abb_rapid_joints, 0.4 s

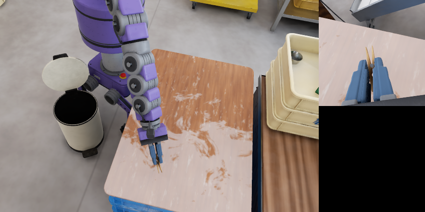R joints 61 26 -16 14 -30 1 -135, 632 -516 730, 53 -42 -73, -66 -75 -5, 11. Torso joints 6. Base. Camera 806 -866 1607, -28 51 -81, 83 55 6
MoveAbsJ [61.1,25.7,-15.8,14.2,-30.3,0.6,-135.1], vmax, fine, tool0;
g_MoveTo 10.9;
Set_torso [6.0];
Set_base [0.0,0.0,0.0];

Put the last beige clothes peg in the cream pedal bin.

MoveAbsJ [80.1,24.1,-27.3,15.5,-33.2,-1.1,-119.8], vmax, fine, tool0;
g_MoveTo 0.0;
Set_base [0.0,0.2,0.0];
